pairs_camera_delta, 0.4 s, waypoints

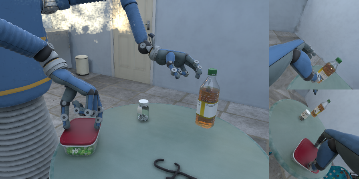R -208 133 808, -1 100 2, 100 1 -1, 61, tips 25 15 198, 26 134 200, 11 70 120, -18 64 107. L 277 -83 1068, 28 73 -62, -95 11 -30, 99, tips 27 -12 198, 42 -137 200, 11 -138 200, -19 -64 106. Camera 1233, 1 -93 -36

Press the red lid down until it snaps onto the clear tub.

R: position x=-1 y=+14 z=+4 rotation rx=+0.1 ry=-0.5 rz=-0.3 grip=-1 thumb thumb_x=+2 thumb_y=+1 thumb_z=-1 index index_x=+0 index_y=+0 index_z=+0 middle middle_x=-1 middle_y=+0 middle_z=+0 ring ring_x=-1 ring_y=+0 ring_z=+0 | L: position x=+0 y=+0 z=-1 thumb thumb_x=+0 thumb_y=+0 thumb_z=+0 index index_x=+0 index_y=+0 index_z=+0 middle middle_x=+0 middle_y=-1 middle_z=+0 ring ring_x=+0 ring_y=+0 ring_z=-1
